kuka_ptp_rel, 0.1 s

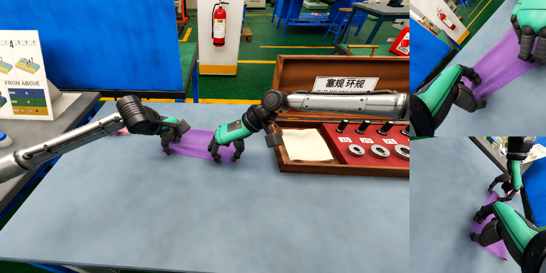R joints 104 35 -114 91 125 -42 -52, 500 -30 15, 0 -1 -100, 3 100 -1, 29, tips 15 25 124, 24 68 125, 6 69 125, -10 40 66, -21 40 59. L joints 62 50 -63 111 42 -69 46, 539 143 20, 0 1 -100, -98 20 0, 45, tips 15 -17 124, 24 -77 125, 7 -77 125, -10 -40 66, -21 -39 60. Torso joints 228. Base. Head 4 36. Camera 148 6 443, 72 6 -70, 7 -100 -1

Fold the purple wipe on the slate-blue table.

R: GRIP(25.6)
R: SET_thumb({thumb_x -0.1, thumb_y 2.1, thumb_z 0.0})
R: SET_index({index_x 0.3, index_y -2.6, index_z -0.2})
R: SET_middle({middle_x 0.3, middle_y -3.4, middle_z 0.3})
L: GRIP(42.8)
L: SET_thumb({thumb_x 0.0, thumb_y -2.6, thumb_z 0.0})
L: SET_index({index_x 0.0, index_y 2.0, index_z 0.0})
L: SET_middle({middle_x 0.0, middle_y 2.5, middle_z 0.0})
